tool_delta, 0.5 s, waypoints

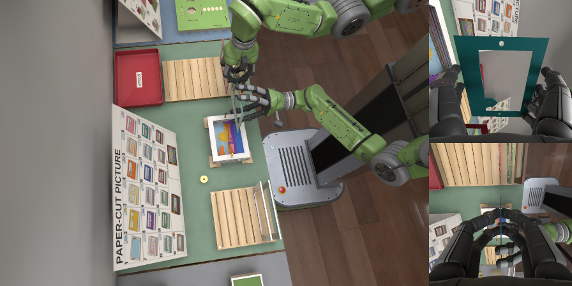R 99 710 483, 0 100 0, 99 0 14, 0, tips 19 -5 146, 18 6 146, -18 6 145, -18 -5 145. L 107 773 413, -99 -1 -13, 0 -100 2, 126, tips 18 78 144, 18 -77 145, -18 -77 145, -18 77 145. Base. Camera 941, 4 94 34, 100 -5 0

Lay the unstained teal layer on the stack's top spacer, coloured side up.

R500500500t500530480i500457465m500460470r500538471 L500500500500500500486t500490504i500516504m500518505r500481504 B500500500
